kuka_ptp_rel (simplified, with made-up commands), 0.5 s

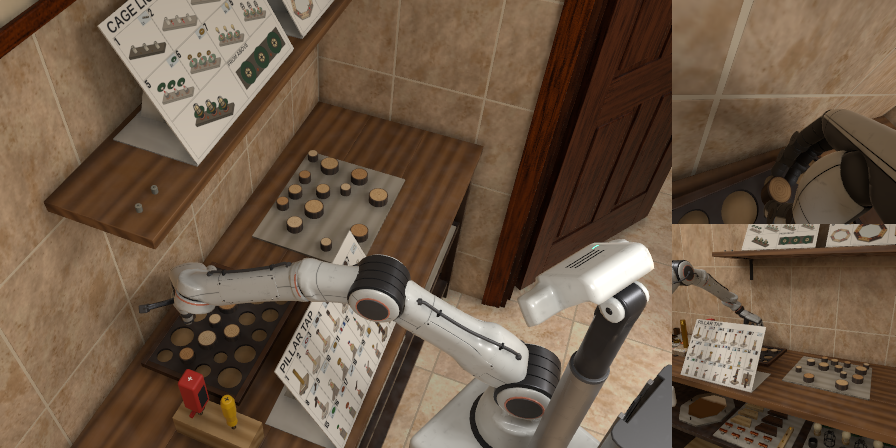R joints -31 53 64 -59 54 73, 799 325 102, 7 6 -100, 88 -47 4, 30, tips 21 41 176, 33 92 178, 9 92 177, -14 60 80, -31 60 73. Torso joints 536. Base. Camera -177 746 1523, 49 -46 -74, -68 -73 1

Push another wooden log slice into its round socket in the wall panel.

PTP_REL {A1 -7.26, A2 15.78, A3 -25.42, A4 -4.02, A5 21.93, A6 -0.43}
GRIP(15.4)
